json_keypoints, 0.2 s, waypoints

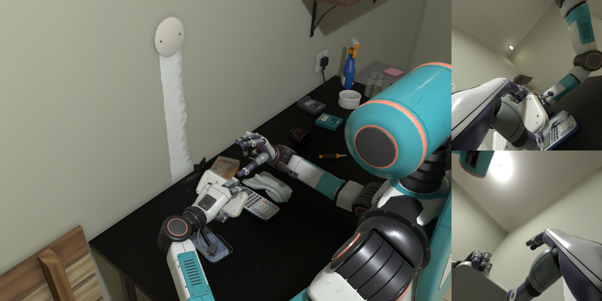R 551 -90 202, 16 99 -1, 2 0 100, 92, tips 15 -6 122, 24 100 120, 6 101 123, -9 31 78, -18 32 70. L 493 14 142, 11 -76 -64, 5 64 -76, 73, tips 15 -4 123, 24 -92 122, 7 -91 123, -8 -29 64, -17 -31 56. Camera -84 690 959, 54 -60 -59, -75 -66 -1
{"right": {"points": [531.6, -208.7, 203.3, 550.5, -90.6, 146.6, 552.2, -90.1, 258.3], "thumb": [15.1, -6.2, 122.5], "index": [23.7, 99.7, 120.4], "middle": [6.3, 101.2, 123.0], "ring": [-8.6, 31.3, 78.4], "little": [-18.1, 32.5, 70.1]}, "left": {"points": [480.0, 105.3, 218.1, 495.6, 43.4, 106.5, 491.2, -16.1, 177.2], "thumb": [15.5, -3.9, 122.5], "index": [23.5, -91.6, 122.2], "middle": [6.5, -91.3, 122.9], "ring": [-7.6, -29.0, 63.9], "little": [-17.0, -31.3, 56.4]}}

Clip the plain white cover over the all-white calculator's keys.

{"right": {"points": [532.0, -207.9, 203.9, 551.1, -90.2, 146.0, 552.2, -88.9, 258.5], "thumb": [14.9, -7.6, 122.4], "index": [23.6, 100.0, 120.9], "middle": [6.3, 101.4, 123.0], "ring": [-8.7, 31.6, 77.3], "little": [-18.0, 32.7, 70.7]}, "left": {"points": [472.3, 67.4, 219.7, 488.5, 34.3, 99.0, 483.3, -31.0, 141.5], "thumb": [16.0, -39.0, 116.5], "index": [22.6, -74.8, 123.2], "middle": [5.5, -72.0, 120.1], "ring": [-8.0, -28.3, 63.6], "little": [-16.2, -30.4, 57.8]}}
